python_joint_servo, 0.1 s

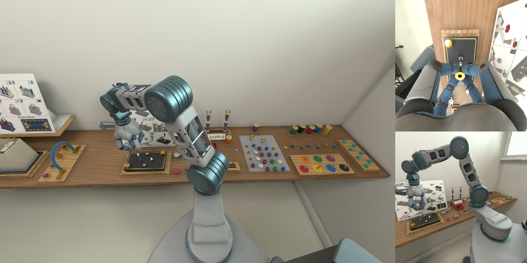R joints 42 -57 21 97 0 63 103, 566 -6 151, 0 0 -100, 5 -100 0, 15, tips 0 -19 156, 15 0 157, 0 16 156, -20 0 157. Torso joints 568. Base. Head -43 45. Camera 0 107 743, 52 -48 -71, -68 -73 0
arm.servo_j([0.734, -1.002, 0.360, 1.687, -0.003, 1.094, 1.792])
arm.gripper.move(0.015)
arm.move_thumb(0.000, -0.019, 0.156)
arm.move_index(0.015, 0.000, 0.157)
arm.move_middle(0.000, 0.016, 0.156)
arm.move_ring(-0.020, 0.000, 0.157)
torso.move(0.568)
base.move(0.000, 0.000, 0.000)
head.move(-0.753, 0.785)

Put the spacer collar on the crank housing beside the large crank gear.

arm.servo_j([0.735, -1.003, 0.369, 1.694, -0.002, 1.079, 1.792])
arm.gripper.move(0.001)
arm.move_thumb(0.000, -0.005, 0.149)
arm.move_index(-0.004, -0.002, 0.145)
arm.move_middle(-0.002, -0.003, 0.146)
arm.move_ring(0.002, -0.002, 0.144)
